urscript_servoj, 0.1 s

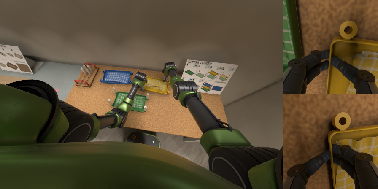R joints -13 52 19 -13 -41 -160, 738 -91 30, -15 -3 -99, -99 2 15, 0, tips 0 -7 145, 12 7 146, -12 7 147. L joints -12 13 85 -5 -67 -168, 578 115 31, -15 -3 -99, 99 -2 -15, 0, tips 0 7 144, 12 -7 146, -12 -7 146. Torso joints 716. Base. Camera 99 15 852, 45 10 -89, 22 -97 0
servoj([-0.2196, 0.9140, 0.3291, -0.2262, -0.7195, -2.7875]) # right
rq_move(255) # right
set_thumb([0.000, -0.007, 0.145]) # right
set_index([0.012, 0.007, 0.146]) # right
set_middle([-0.012, 0.007, 0.147]) # right
servoj([-0.2094, 0.2326, 1.4849, -0.0797, -1.1685, -2.9252]) # left
rq_move(255) # left
set_thumb([0.000, 0.007, 0.144]) # left
set_index([0.012, -0.007, 0.146]) # left
set_middle([-0.012, -0.007, 0.146]) # left
set_torso([0.716])
set_base([0.000, 0.000, 0.0000])

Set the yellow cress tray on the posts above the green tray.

servoj([-0.2197, 0.8566, 0.4687, -0.2087, -0.7995, -2.8123]) # right
set_thumb([0.000, 0.011, 0.135]) # right
set_index([0.012, -0.006, 0.139]) # right
set_middle([-0.012, -0.008, 0.139]) # right
servoj([-0.2099, 0.2334, 1.5053, -0.0798, -1.1894, -2.9264]) # left
set_thumb([0.000, -0.009, 0.135]) # left
set_index([0.012, 0.006, 0.139]) # left
set_middle([-0.012, 0.006, 0.140]) # left
set_torso([0.740])
set_base([0.000, 0.000, -0.0002])
